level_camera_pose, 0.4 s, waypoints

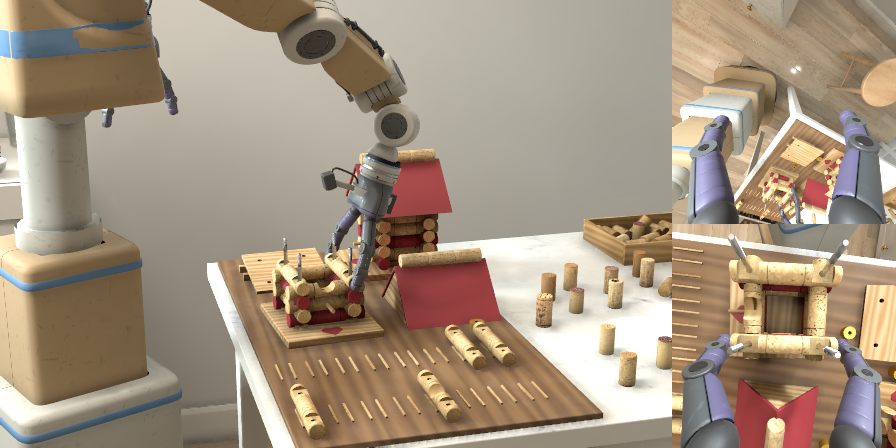R 5 566 1648, -36 93 -11, -31 0 95, 120, tips 0 -69 146, 0 68 147. L -358 388 2002, 0 100 0, 68 0 73, 126, tips 0 75 146, 0 -74 147. Base. Camera 658, 0 29 96, 100 1 0
R501641662464593489469500595120t500500500i500500500 L410597751500600500568500573126t500500500i500500500 B500500500

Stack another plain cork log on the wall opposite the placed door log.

R501641662465593489469500595125t500498500i500503500
